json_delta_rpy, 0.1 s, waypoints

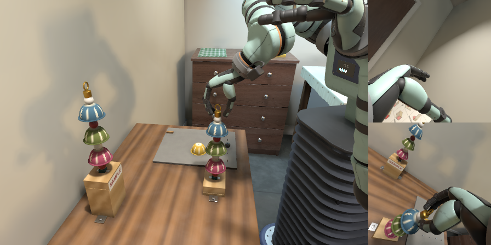R 524 72 237, 0 0 -100, 76 -65 0, 22, tips 13 22 104, 20 56 105, 6 57 105. L 546 315 475, 94 -35 1, -33 -88 -34, 81, tips 13 10 103, 18 -89 104, 3 -90 105. Base. Camera 690 601 483, -13 -88 -45, -99 16 -1

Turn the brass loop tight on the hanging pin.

{"right": {"position": {"x": -0.3, "y": 0.2, "z": -0.2}, "grip": 0.17, "thumb": {"thumb_x": 0.0, "thumb_y": 3.5, "thumb_z": 0.0}, "index": {"index_x": 0.0, "index_y": -4.9, "index_z": 0.0}, "middle": {"middle_x": 0.0, "middle_y": -5.0, "middle_z": 0.0}}, "left": {"position": {"x": -0.1, "y": -0.3, "z": 0.1}, "rotation": {"roll": -0.3, "pitch": -0.3, "yaw": -0.5}, "thumb": {"thumb_x": 0.0, "thumb_y": -0.1, "thumb_z": 0.0}, "middle": {"middle_x": 0.0, "middle_y": 0.1, "middle_z": 0.0}}, "base": {"forward": 0.1, "left": 0.5, "turn_left": 0.0}}
